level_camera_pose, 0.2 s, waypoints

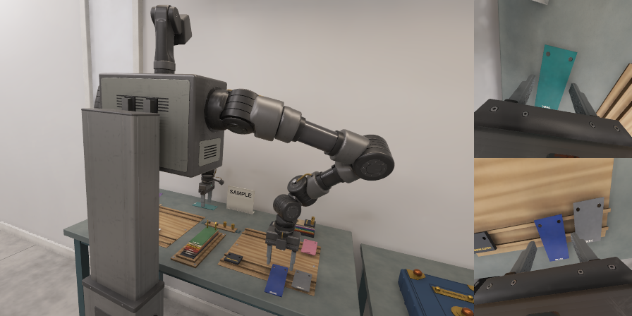R 188 527 777, 0 100 0, 94 0 -33, 68. L -140 562 1363, 0 100 0, -37 0 -93, 68. Base. Camera 1437, 1 21 98, 100 -7 0
R547632444500600500594500467068 L465640591500600500463500407068 B500500500

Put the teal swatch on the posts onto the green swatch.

L465643591500600500463500407068
